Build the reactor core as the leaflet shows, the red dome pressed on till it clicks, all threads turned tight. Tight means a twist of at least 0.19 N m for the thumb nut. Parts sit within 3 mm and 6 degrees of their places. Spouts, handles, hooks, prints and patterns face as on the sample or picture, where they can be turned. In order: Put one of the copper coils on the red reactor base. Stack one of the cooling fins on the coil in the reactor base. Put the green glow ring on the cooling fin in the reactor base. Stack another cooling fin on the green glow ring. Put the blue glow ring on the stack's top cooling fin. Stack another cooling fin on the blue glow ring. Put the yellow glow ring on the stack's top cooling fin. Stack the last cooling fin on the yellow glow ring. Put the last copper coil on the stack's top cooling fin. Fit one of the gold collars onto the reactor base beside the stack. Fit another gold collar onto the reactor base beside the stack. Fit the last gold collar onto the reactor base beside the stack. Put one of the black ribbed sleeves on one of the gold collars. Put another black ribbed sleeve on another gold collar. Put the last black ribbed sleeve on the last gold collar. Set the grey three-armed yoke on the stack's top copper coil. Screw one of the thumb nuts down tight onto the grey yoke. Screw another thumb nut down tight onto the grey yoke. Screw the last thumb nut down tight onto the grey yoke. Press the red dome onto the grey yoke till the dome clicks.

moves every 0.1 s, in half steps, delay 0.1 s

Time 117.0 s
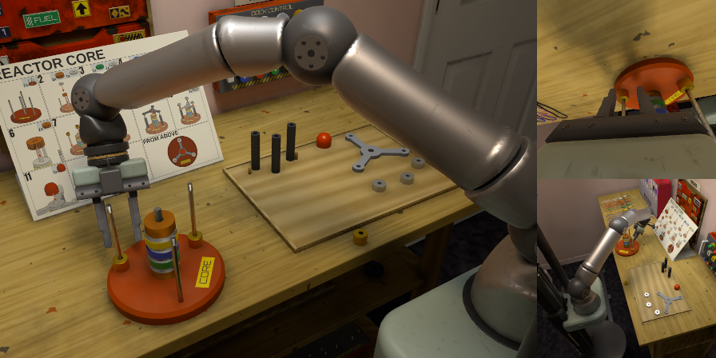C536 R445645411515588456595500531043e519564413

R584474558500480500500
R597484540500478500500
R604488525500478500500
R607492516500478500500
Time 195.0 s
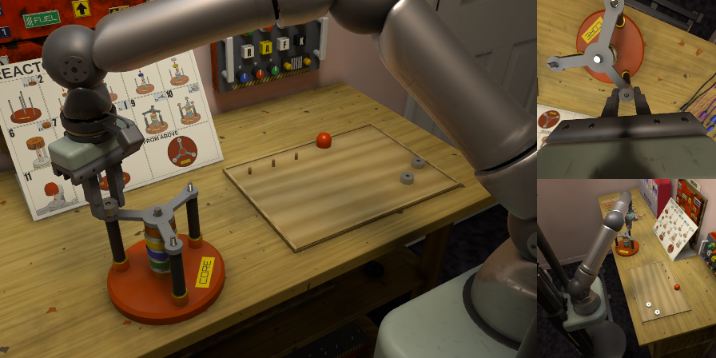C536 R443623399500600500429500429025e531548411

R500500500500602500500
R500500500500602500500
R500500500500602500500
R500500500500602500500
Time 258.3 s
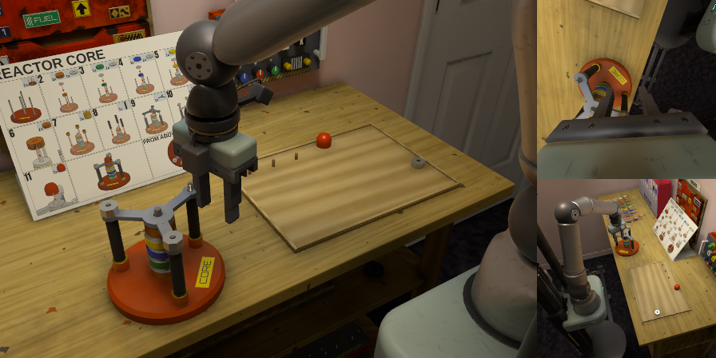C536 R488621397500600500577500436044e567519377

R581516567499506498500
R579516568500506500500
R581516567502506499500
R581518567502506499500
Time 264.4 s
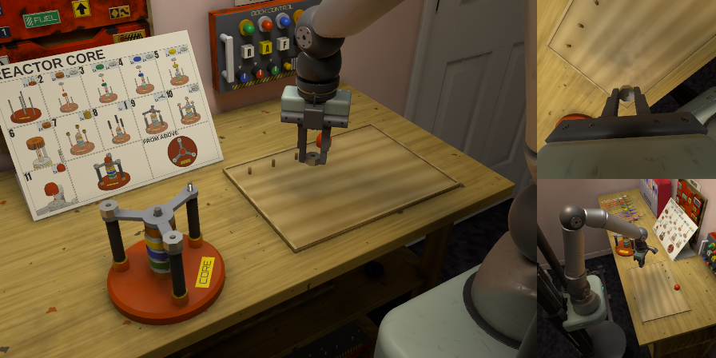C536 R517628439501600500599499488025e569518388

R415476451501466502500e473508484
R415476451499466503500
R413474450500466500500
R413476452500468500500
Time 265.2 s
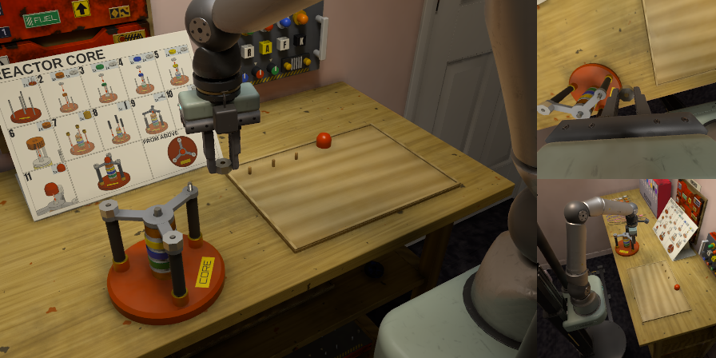C536 R479618417501600501594499534025e554524383

R455504475499496503500
R478512486
R492508496
hold
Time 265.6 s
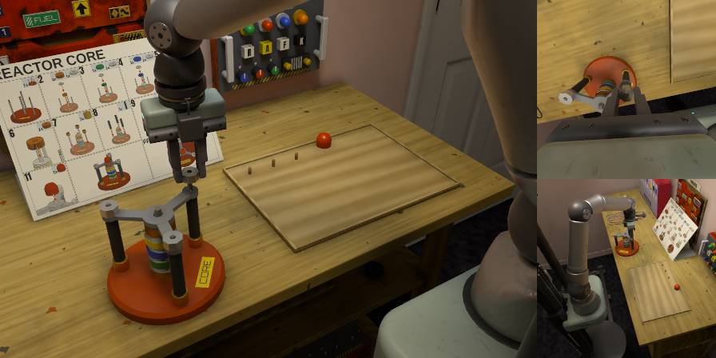C536 R471619412500600500593500537025e550526382

hold
hold
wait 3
R500502500
R502502499
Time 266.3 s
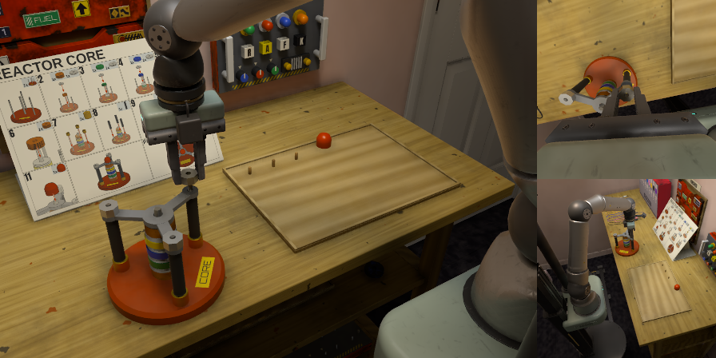C536 R471619412500600500593500537025e549526383

R502506499
R500508500
R500510500
R500510500
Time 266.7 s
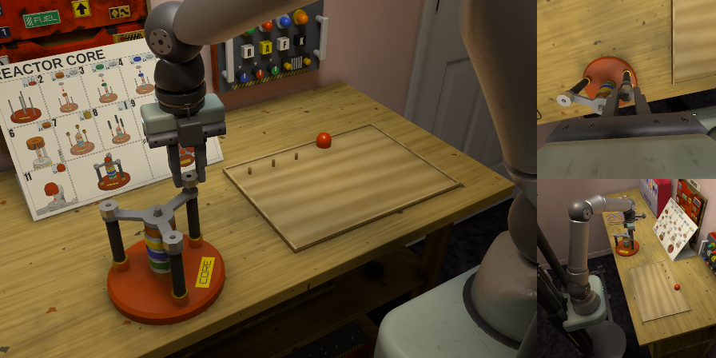C536 R471621412500600500593500537025e549526383

R500512500
R500512500
R500510500
R500500500
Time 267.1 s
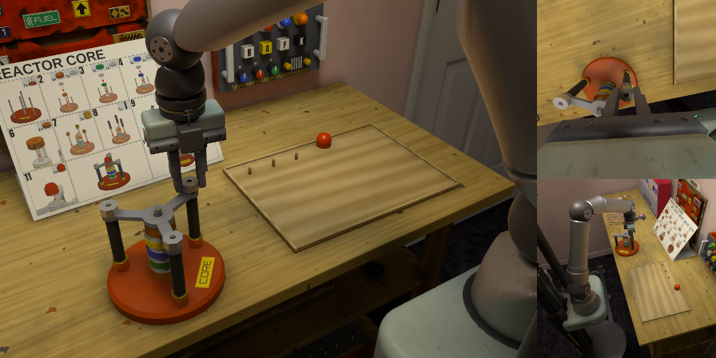C536 R471622412500600500593500537025e548527383

hold
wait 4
R500500500500524500500
R500500500500548500500
R500500500500568500500
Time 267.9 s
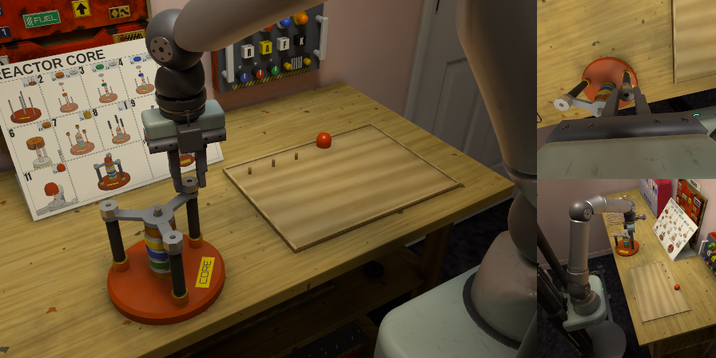C536 R471622412500600500597500525025e548527382

R500500500500584500500
R500500500500588500500
R500500500500588500500
R500500500500590500500
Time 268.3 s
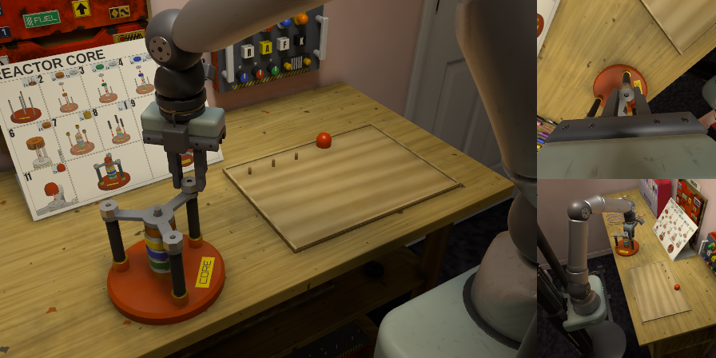C536 R471622412500600500593500463025e547527379

R500500500500590500500
R500500500500590500500
R499500498500588500500
R499500498500578500500
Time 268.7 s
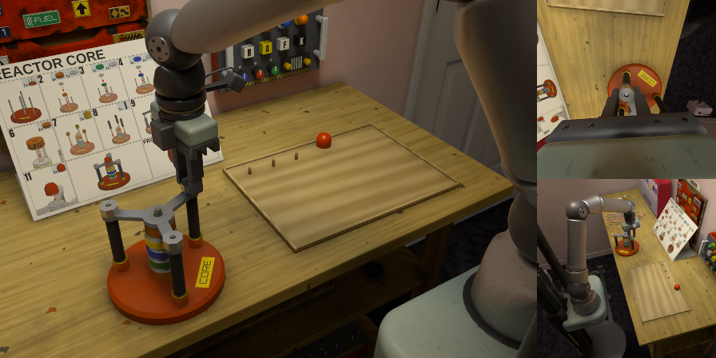C536 R471622412500600500548500412025e546528375

R499500498500564500500
R499500498500536500500e495504487
hold
hold
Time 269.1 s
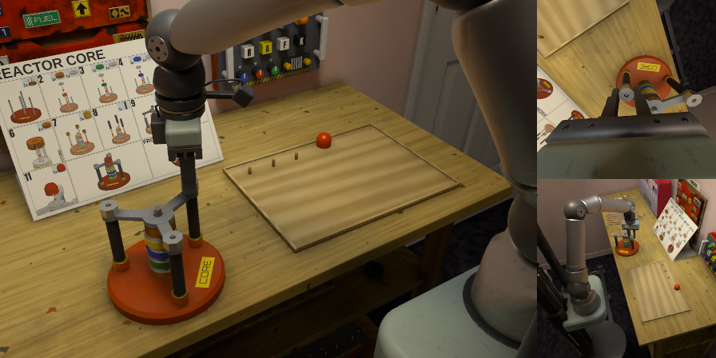C536 R471622412500600500512500401025e545529373

R499500498498474501512
R499500498500444500500
R500500500500420500500
R501500502500406500500
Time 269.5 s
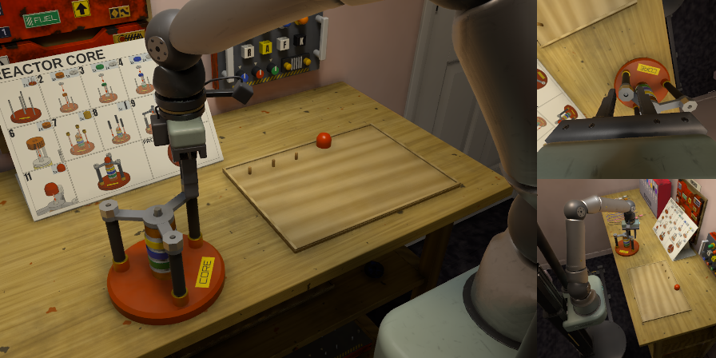C536 R471622412500600500539500408037e546528375

R501500502500400500500
R500500500500398500500
R500500500500398500500
R500500500500398500500
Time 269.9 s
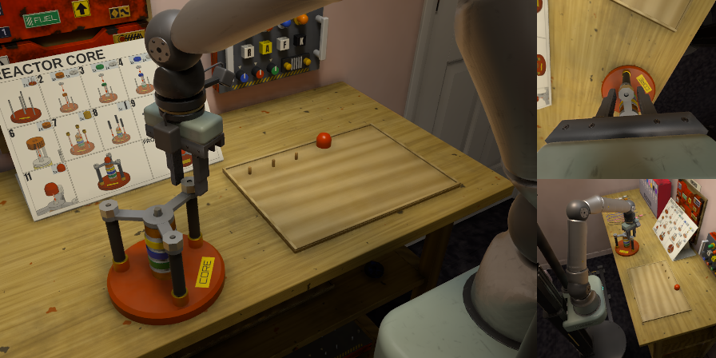C536 R471623412500600500592500461037e547527380

R500500500500398500500
R500500500500398500500
R500500500500398500500
R500500500500398500500e502498512
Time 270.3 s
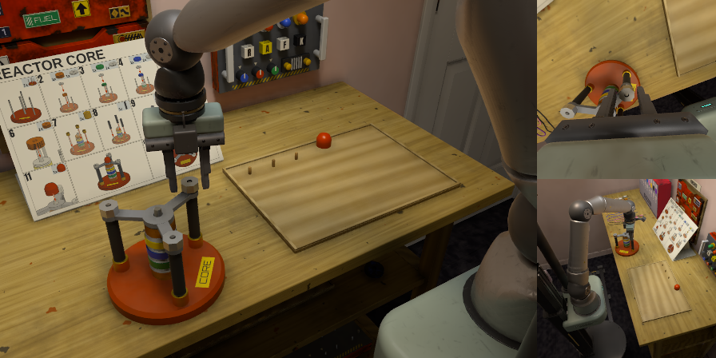C536 R471623412500600500593500538037e549527384

R500500500499398498500
R500500500500398500500
R501500502500398500500
R500498500500398500500
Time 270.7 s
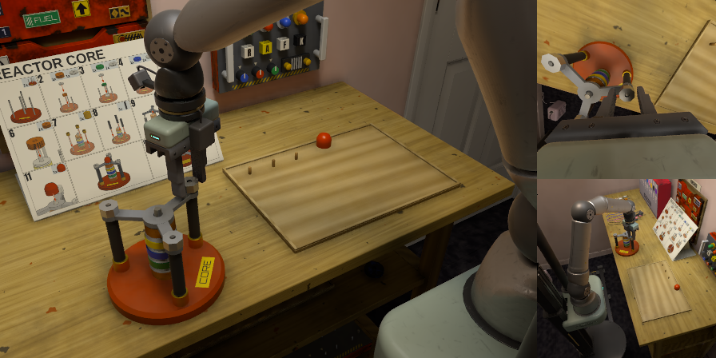C536 R471623412500600500539500592037e550526387

R500500500500398500500
R501500502500398500500
R500500500500398500500
R500500500500398500500
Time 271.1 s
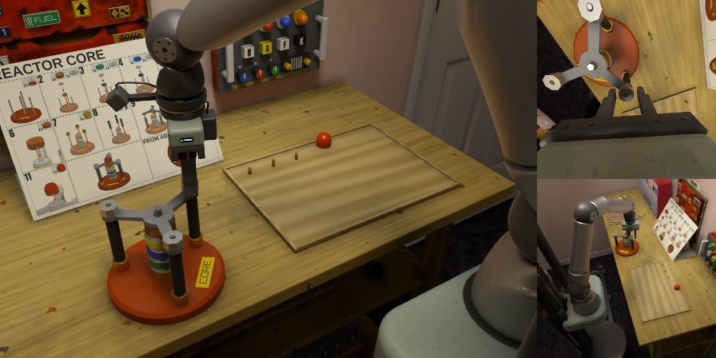C536 R471622412500600500462500592037e551526392

R500500500500400500500
R500500500500398500500
R500500500500398500500e504502511
R500500500500398500500
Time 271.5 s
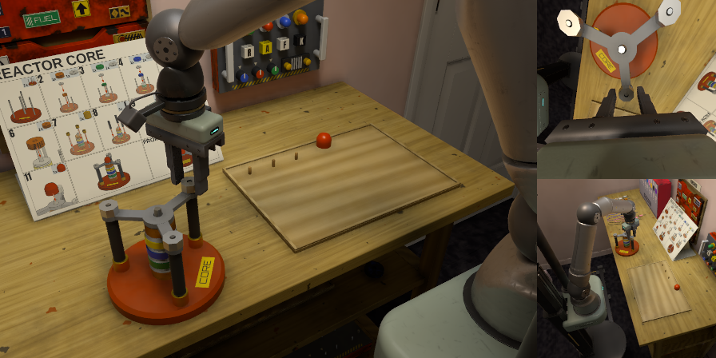C536 R471622412500600500408500539037e552527395

R499500498500398500500
R500500500500398500500
R500500500501398502500
R500500500500400500500
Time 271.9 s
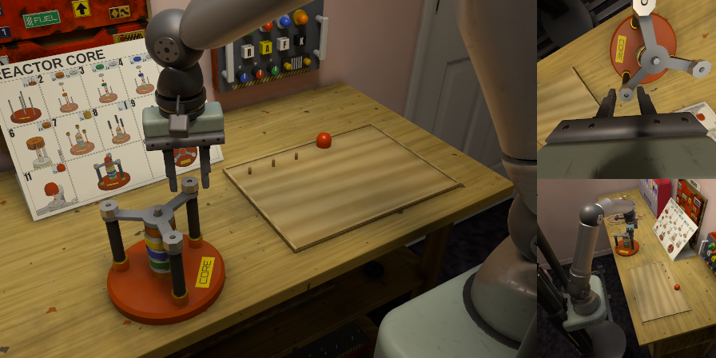C536 R471622412500600500407500462037e553527399

R500502500500410500500
R500502500500428500500
R500500500500460500500
R500500500500486500500
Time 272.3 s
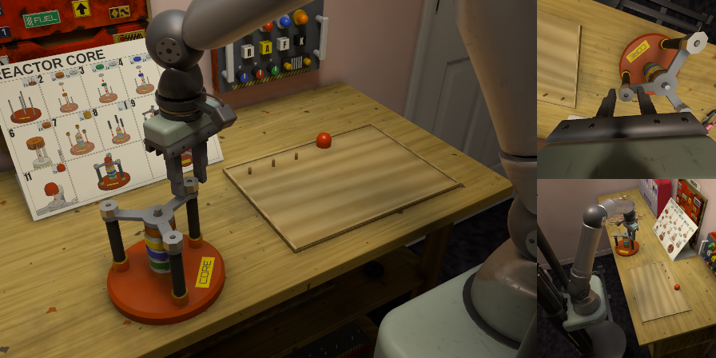C536 R471623412500600500446500416037e554528403

hold
hold
R500498500500528500463
R500500500500556500500
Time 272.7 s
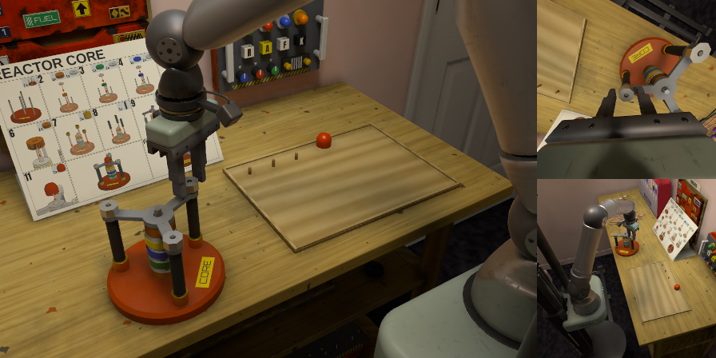C536 R471623412500600500446500416035e554528402

R500500500500578500500
R500500500500594500500
R500500500500602500500
R500500500500602500500e493496475
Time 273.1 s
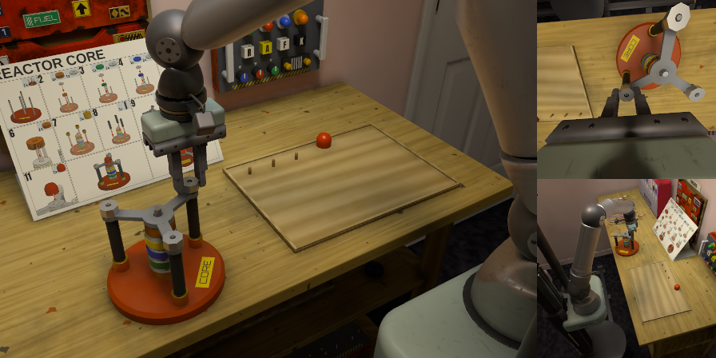C536 R471623412500600500406500465026e553527399

R500500500500602500500
R500500500500602500500
R500500500500602500500
R500500500500602500500
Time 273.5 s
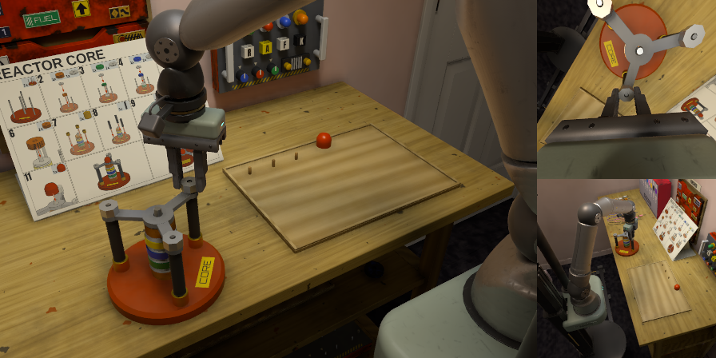C536 R471623412500600500409500541026e552526394

R500500500500602500500
R500500500500602500500
R500500500500602500500
R500500500500602500500
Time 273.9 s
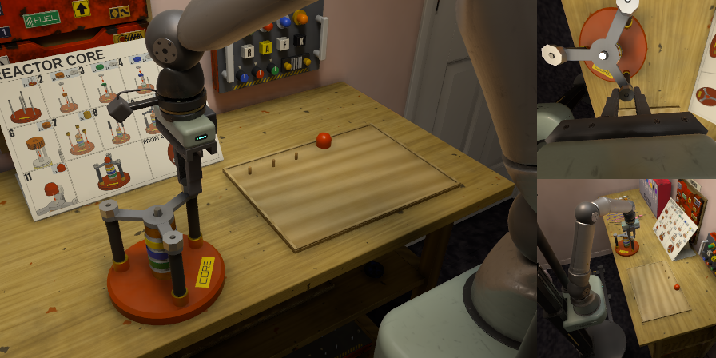C536 R471623412500600500464500593026e551526390

R500500500500602500500
R500500500500602500500
R500500500500604500500
R500500500500602500500e491502475
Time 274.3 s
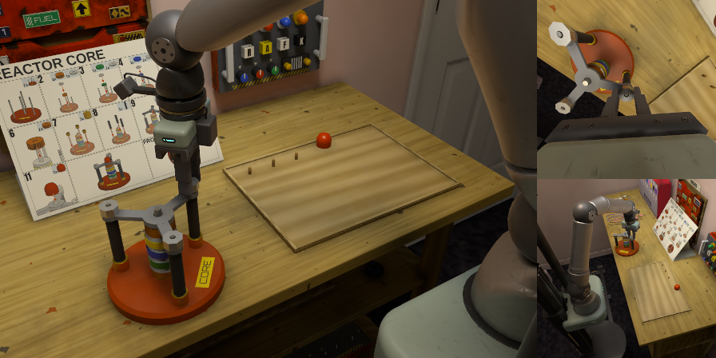C536 R471623412500600500541500591026e550526387

R500500500500602500500
R500500500500602500500
R500500500500602500500
R500500500500602500500
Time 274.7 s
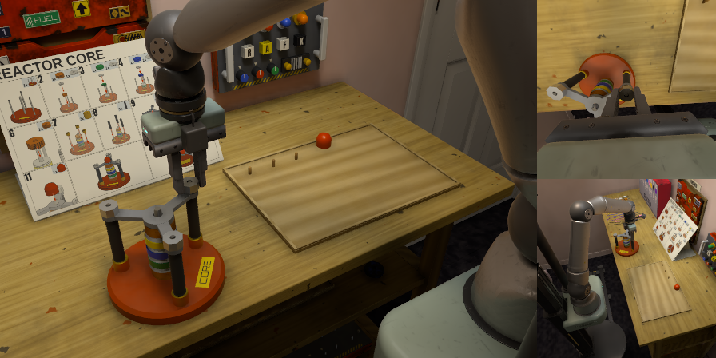C536 R471623412500600500594500535026e548527382

R500500500500602500500
R500500500500602500500
R500500500500602500500
R500500500500602500500
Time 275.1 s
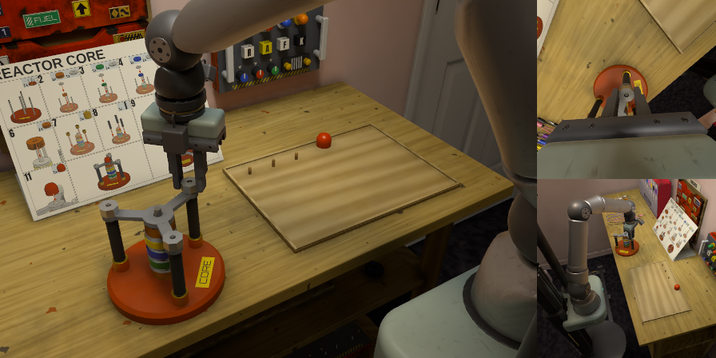C536 R471623412500600500591500459026e547527378

R500500500500602500500
R500500500500600500500
R500500500500590500500
R500500500500572500500e490506478
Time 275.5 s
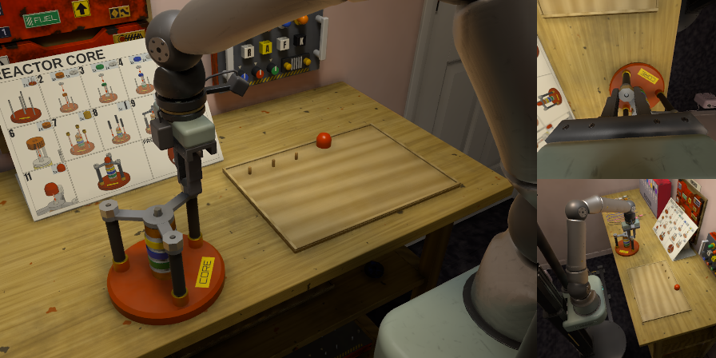C536 R471623412500600500537500407026e545528374

R500500500500542500500
hold
hold
R500500500500474500512
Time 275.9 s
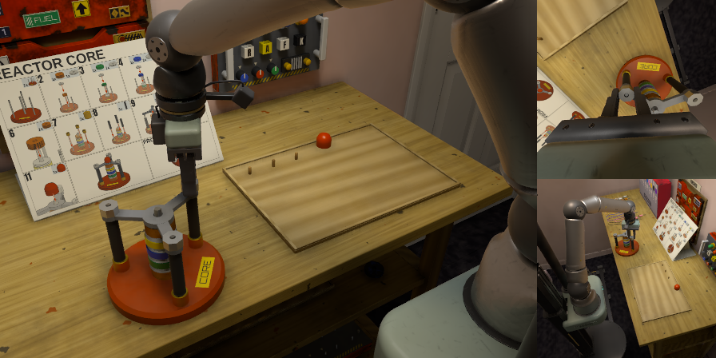C536 R471623412500600500511500401026e544529372

R500500500500444500500
R500500500500420500500
R500500500500406500500
R500500500500400500500
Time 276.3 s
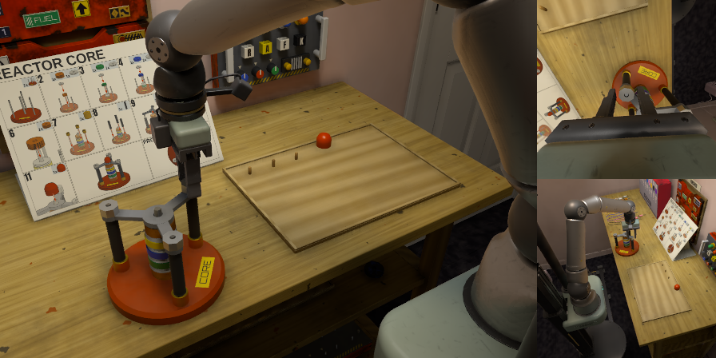C536 R471623412500600500555500417038e546528376

R500500500500398500500
R500500500500398500500
R500500500500398500500
R500500500500398500500
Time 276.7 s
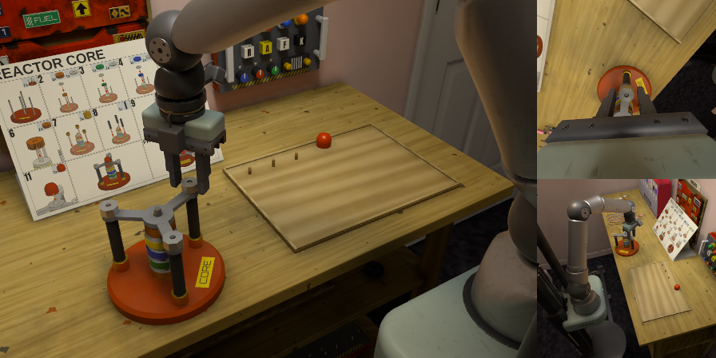C536 R471623412500600500598500480038e548527381

R500500500500398500500
R500500500500398500500
R500500500500398500500
R500500500500398500500
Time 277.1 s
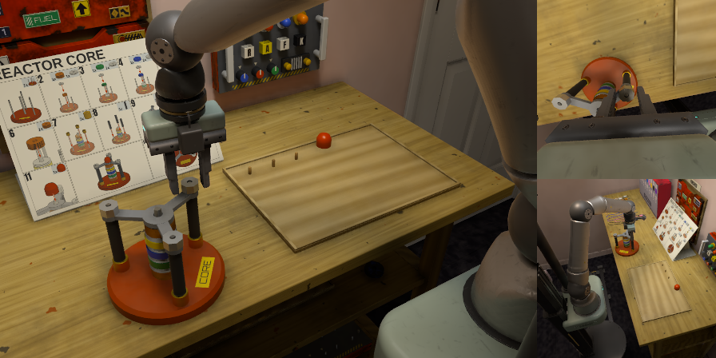C536 R471623412500600500584500555038e549526385

R500500500500398500500
R500500500499398498500e501500510
R500500500500398500500
R499500498500398500500
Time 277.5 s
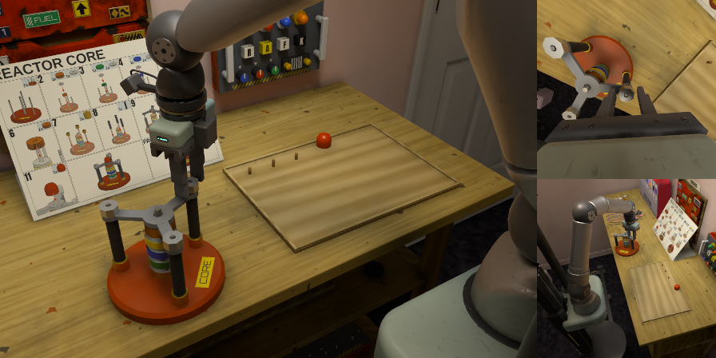C536 R471623412500600500520500598038e550526388

R500500500500398500500
R500500500500398500500
R500500500500398500500
R500500500500400500500
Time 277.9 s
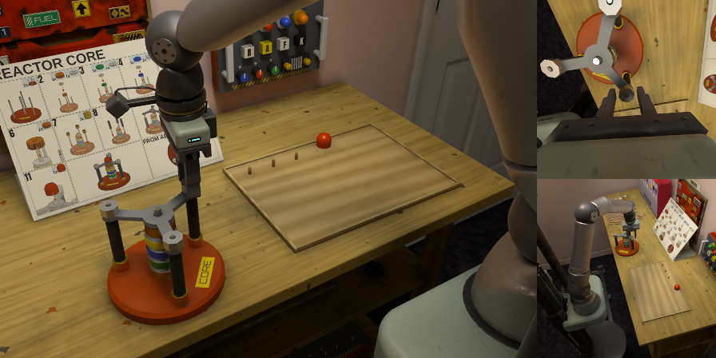C536 R471623412500600500445500583038e551526392

R500500500500400500500
R500500500500398500500
R500500500501398502500
R500500500501398502500
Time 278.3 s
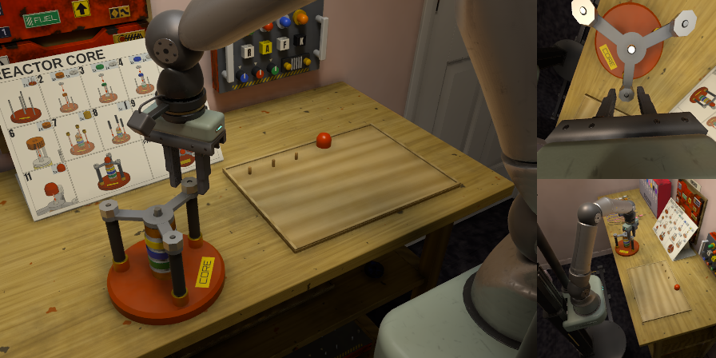C536 R471623412500600500402500520038e552527397

R500500500500398500500
R500500500500398500500e503504514
R500500500500400500500
R499500498500410500500
